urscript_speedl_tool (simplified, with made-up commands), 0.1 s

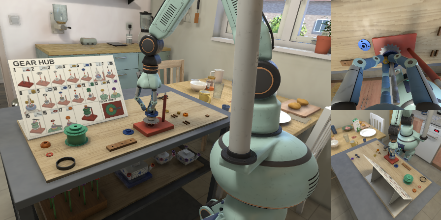R -43 354 856, -1 100 0, 100 1 6, 12, tips 0 -14 146, 12 7 147, -12 6 146. Base. Camera 466, 3 39 92, 100 -8 0

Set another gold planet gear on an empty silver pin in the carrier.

speedl(in_tool([0.000, 0.000, 0.000, 0.00, 0.00, 0.00]), a=5)
rq_move(221)
set_thumb([0.000, 0.000, 0.000])
set_index([0.000, 0.000, 0.000])
set_middle([0.000, 0.000, 0.000])
set_base([0.000, 0.000, 0.00])
